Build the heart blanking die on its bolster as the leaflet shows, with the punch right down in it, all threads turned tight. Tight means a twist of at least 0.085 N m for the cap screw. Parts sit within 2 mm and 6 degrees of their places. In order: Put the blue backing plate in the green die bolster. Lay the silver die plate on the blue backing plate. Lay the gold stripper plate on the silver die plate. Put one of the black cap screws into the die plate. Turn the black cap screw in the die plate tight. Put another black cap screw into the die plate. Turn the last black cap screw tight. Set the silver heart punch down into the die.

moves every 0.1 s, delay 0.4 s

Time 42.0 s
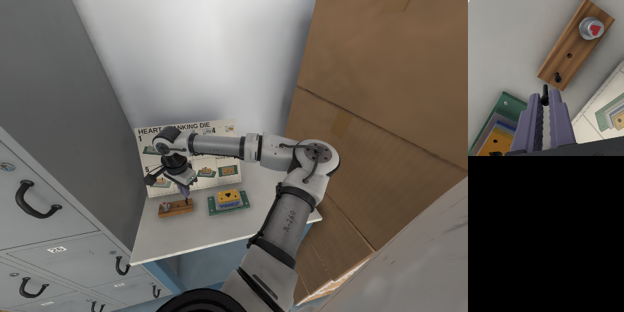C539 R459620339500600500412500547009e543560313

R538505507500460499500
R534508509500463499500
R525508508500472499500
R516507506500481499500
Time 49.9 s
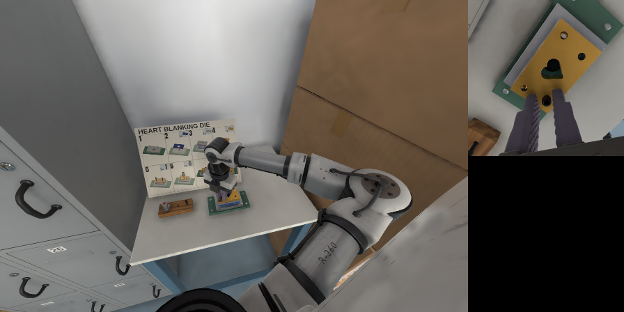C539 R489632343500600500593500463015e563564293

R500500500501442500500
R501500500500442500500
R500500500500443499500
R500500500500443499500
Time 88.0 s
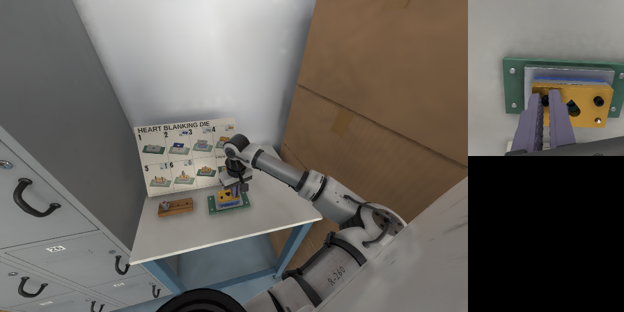C539 R503631345500600500412500452008e570582286

R500501500500556501500
R500501501500557501500e500500500
R500501501500557501500
R500501501500557501500
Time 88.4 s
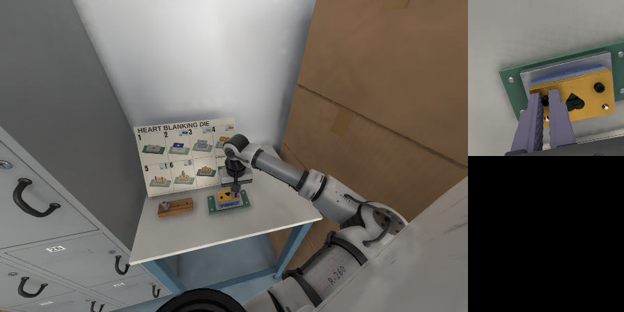C539 R503631345500600500401500488008e570581286

R500501501500557501500
R500501501500557501500
R500501501500557501500
R500501501500557501500
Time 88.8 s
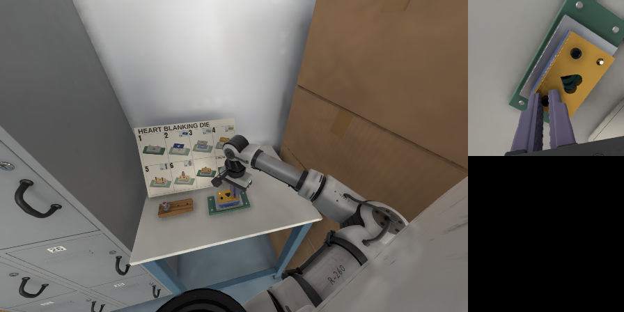C539 R503632345500600500424500565008e570581287

R500501501500557501500
R500501501500557501500
R500501501500557501500
R500501501500557500500
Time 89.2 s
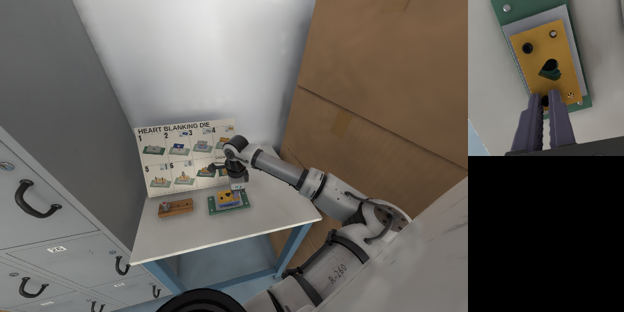C539 R503632345500600500496500600008e570578286

R500501501500557500500e499495500
R500501501500557501500
R500501501500556501500
R500501501500556501500
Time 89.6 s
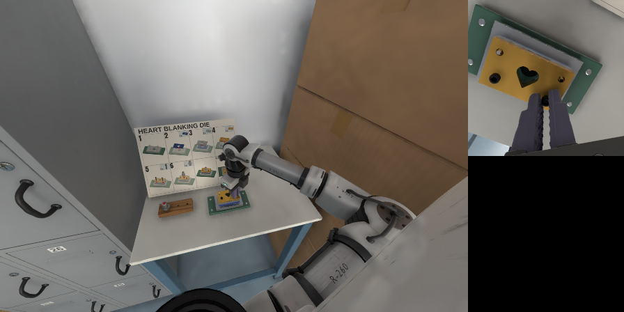C539 R503632345500600500571500571008e570575286

R500501501500557501500
R500501501500557501500e499494500
R500501501500557501500
R500501501500557501500
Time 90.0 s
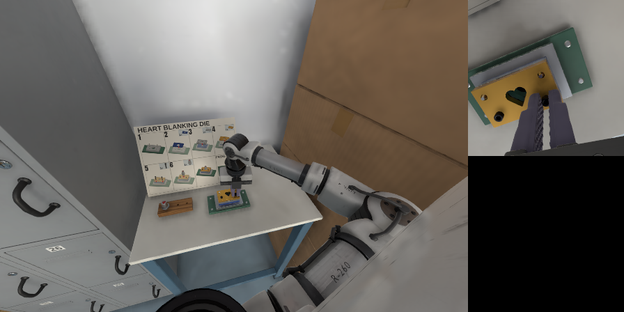C539 R503630345500600500600500496008e569572286

R500501501500557501500
R500501500500555500500e499492499
R500501500500549500500
R500501500500539501510
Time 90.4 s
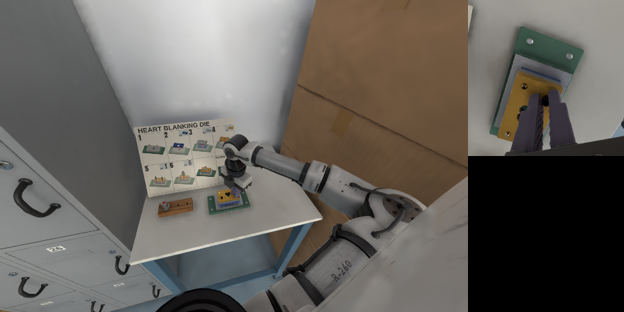C539 R503631345500600500565500424008e569569285

R500501500500523501508
hold
hold
hold
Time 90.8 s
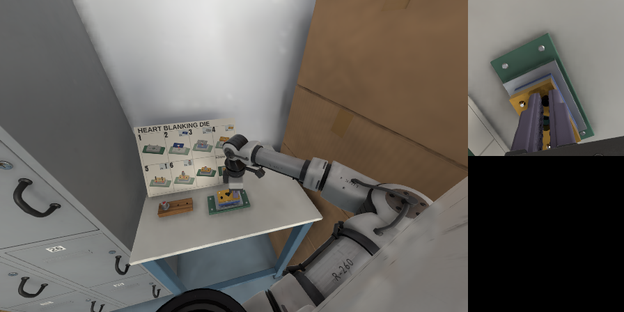C539 R503631345500600500492500400008e569565285

hold
hold
hold
R500500501500485500500
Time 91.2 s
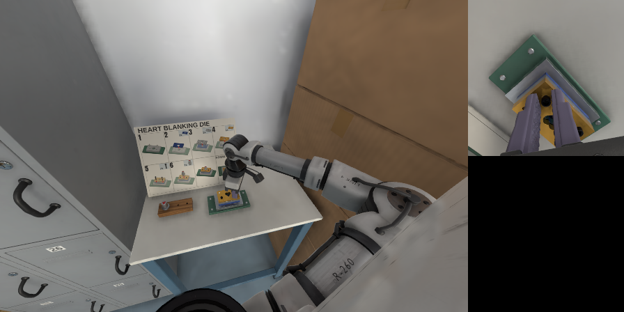C539 R503631345500600500472500404016e569564284

R500500501500469499500
R500500500500455499500
R500500500500447499500
R500500500500443500500e502513501
R499500500500443500500
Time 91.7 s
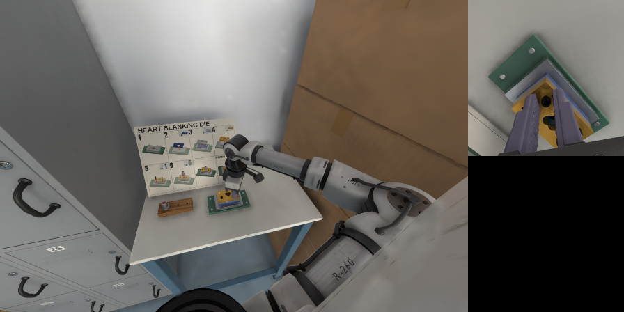C539 R503631345500600500480500402016e569564285

R500500500500443499500
R500500500501442499500
R500500500501442500500
R500500500500442500500
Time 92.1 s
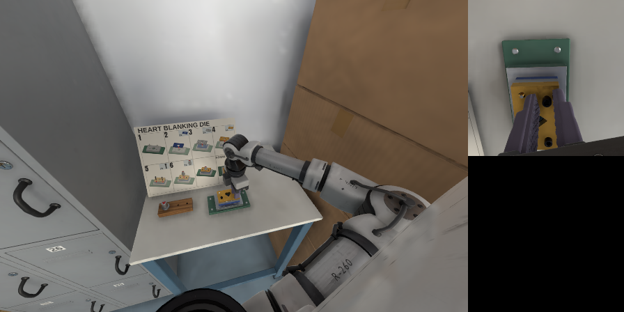C539 R503631346500600500550500413016e569568285

R500500501500443499500
R500500501500443499500e500509502
R500500500500442499500
R500500500500442500500
